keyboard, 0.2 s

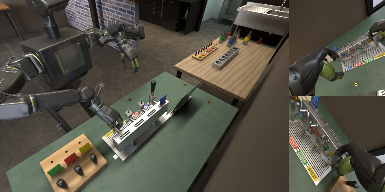R -139 626 446, 0 100 1, 95 0 -31, 34, tips 15 23 124, 24 73 125, 6 71 125, -10 40 62, -21 39 57. L -70 451 694, 0 100 0, -80 0 60, 51, tips 15 -14 124, 24 -80 126, 6 -79 125, -10 -40 66, -21 -39 60. Base. Camera 1590, 2 69 73, 100 -3 0

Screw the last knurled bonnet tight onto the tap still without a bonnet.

R> e24 x15 thumb 0 2 -1 middle 0 -2 -2 ring 0 0 -1 little -1 -1 -1 L> x1
